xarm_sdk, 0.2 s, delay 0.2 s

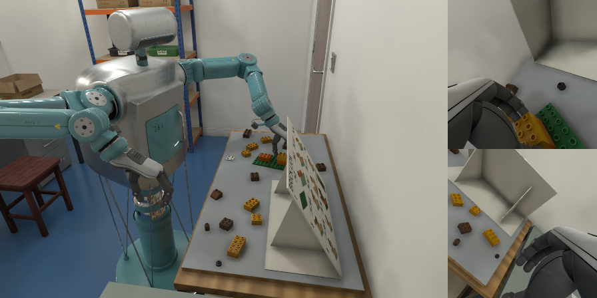R 373 -370 226, 0 0 -100, 97 26 0, 43, tips 15 18 125, 21 76 125, 4 76 125. L 534 249 61, 1 -1 -100, -100 -2 -1, 45, tips 15 -15 124, 22 -75 124, 4 -75 124. Base. Camera 797 -807 659, -40 79 -47, 90 44 -4
right.set_servo_cartesian([373.1, -370.3, 225.8, -179.9, 0.3, 104.9])
right.set_gripper_position(385)
right.move_thumb(15.1, 17.5, 124.6)
right.move_index(21.0, 75.7, 125.1)
right.move_middle(4.2, 76.4, 124.8)
left.set_servo_cartesian([534.0, 248.8, 60.9, -179.5, -0.5, -89.1])
left.set_gripper_position(398)
left.move_thumb(15.2, -15.1, 124.3)
left.move_index(21.5, -74.8, 124.5)
left.move_middle(4.2, -75.3, 124.3)
base.move(0.0, 0.0, 0.0)

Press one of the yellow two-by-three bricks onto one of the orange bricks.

right.set_servo_cartesian([373.0, -370.3, 225.8, -179.9, 0.3, 104.9])
right.move_index(21.0, 75.9, 125.1)
right.move_middle(4.2, 76.6, 124.9)
left.set_servo_cartesian([513.2, 236.8, 88.0, -179.5, -0.5, -92.0])
left.set_gripper_position(387)
left.move_thumb(15.2, -19.4, 123.8)
left.move_index(21.0, -74.2, 125.2)
left.move_middle(4.2, -75.7, 125.1)
base.move(-0.2, 0.1, 0.0)
